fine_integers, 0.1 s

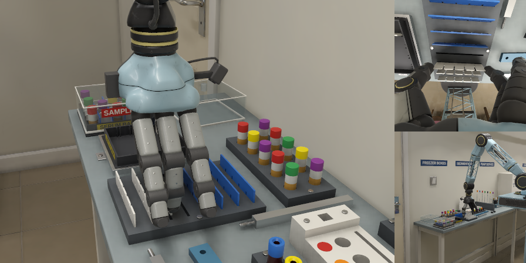R 610 -1 58, 0 -1 -100, -4 -100 1, 118, tips 0 -74 176, 30 117 164, 0 67 178, -30 117 164. Camera 439 -536 370, 36 84 -41, 92 -39 1
61023,-92,5786,31342,-674,-66,11763,0,-7354,17594,3034,11672,16375,0,6739,17808,-3034,11671,16376

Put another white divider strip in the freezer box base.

61324,1017,8073,31335,-674,-73,10261,0,-6736,17689,3034,10872,16975,0,5892,17903,-3034,10871,16976
